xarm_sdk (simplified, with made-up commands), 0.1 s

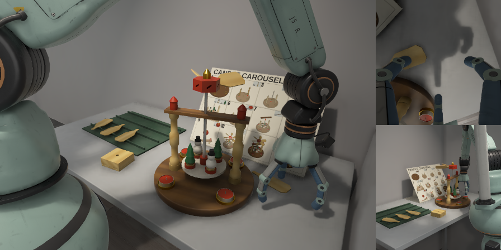R 351 -351 37, 0 0 -100, -93 -38 0, 113, tips 0 -66 147, 56 32 147, -55 32 147. Base. Camera -150 -400 399, 77 50 -40, 55 -84 1
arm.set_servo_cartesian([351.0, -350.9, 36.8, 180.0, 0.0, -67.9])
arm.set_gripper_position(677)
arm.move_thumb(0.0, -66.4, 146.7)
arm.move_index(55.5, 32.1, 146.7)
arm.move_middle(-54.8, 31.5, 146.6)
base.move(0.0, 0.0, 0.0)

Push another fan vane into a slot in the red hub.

arm.set_servo_cartesian([358.6, -347.5, 39.7, 180.0, 0.0, -69.0])
arm.set_gripper_position(578)
arm.move_thumb(0.0, -60.5, 146.7)
arm.move_index(45.5, 26.1, 146.7)
arm.move_middle(-44.8, 25.6, 146.6)
base.move(0.1, 0.0, 0.0)
